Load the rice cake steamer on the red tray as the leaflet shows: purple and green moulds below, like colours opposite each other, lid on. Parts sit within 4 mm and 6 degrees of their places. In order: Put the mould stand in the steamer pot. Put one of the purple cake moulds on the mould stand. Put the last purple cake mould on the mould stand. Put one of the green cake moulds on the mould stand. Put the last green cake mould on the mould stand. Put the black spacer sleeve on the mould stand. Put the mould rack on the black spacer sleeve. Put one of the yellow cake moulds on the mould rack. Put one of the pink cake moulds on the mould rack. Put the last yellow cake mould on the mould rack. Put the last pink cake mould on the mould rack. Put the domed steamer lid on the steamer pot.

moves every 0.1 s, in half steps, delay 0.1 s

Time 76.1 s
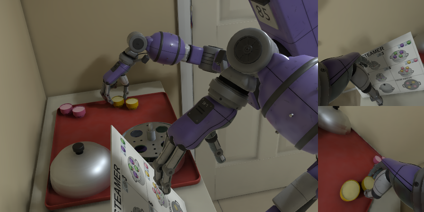C530 R448663549500600500408500460039t515519624i524573625m506573625r490541563e539638566 L505604377500600500592500540096t515512623i521394624m504394625r487393622e577591341

R505438487r500500497
R511422468
R518420443r500501497
R523434421
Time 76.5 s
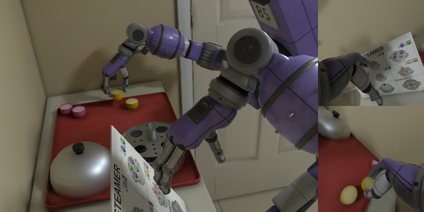C530 R449652546500600500408500460039t515519624i524573625m506573626r490541559e537634566 L505604377500600500592500540096t515512623i521394624m504394625r487393622e577591341

R528450406
R532462401r500501498
R534470395
R534480395
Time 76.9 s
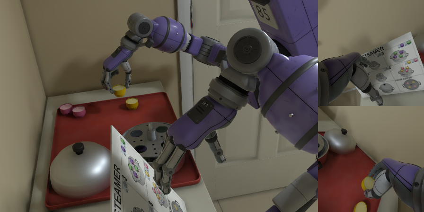C530 R455641527500600501408500460039t515519624i524573625m506573626r490542557e535628566 L505604377500600500592500540096t515512623i521394624m504394625r487393622e577591341

R533484391
R533488393
R535492393
R535494393
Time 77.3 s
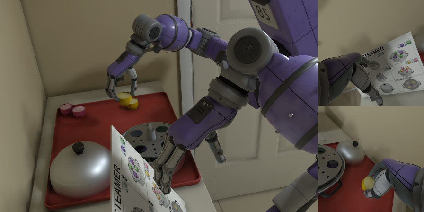C530 R462637505500600501408500460039t515519624i524573625m506573626r490542556e531619564 L505604377500600500592500540096t515512623i521394624m504394625r487393622e577591341

R532498395e471432473
R530502400e467436466
R526508412498498499500
R521510433
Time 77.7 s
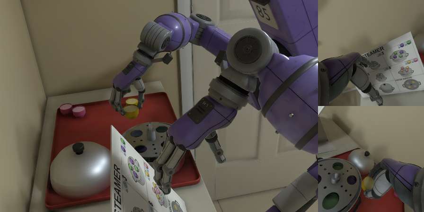C530 R469637483500600501408500460039t515519624i524573625m506573626r490542556e525604559 L505604377500600500592500540096t515512623i521394624m504394625r487393622e577591341

R514510460
hold
hold
hold
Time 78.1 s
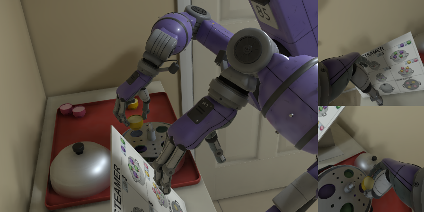C530 R472639474500600501409500459039t515519624i524573625m506573626r490542556e522597554 L505604377500600500592500540096t515512623i521394624m504394625r487393622e577591341

hold
R498514499
R497530501
R499534502
